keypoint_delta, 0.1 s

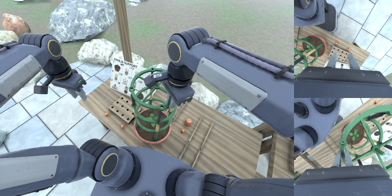R 88 370 240, 0 100 0, -40 0 92, 11. L -287 406 300, 0 100 0, -96 0 28, 36. Base. Camera 900, 0 81 58, 100 0 0

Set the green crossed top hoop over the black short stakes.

R500503501495499510504499490
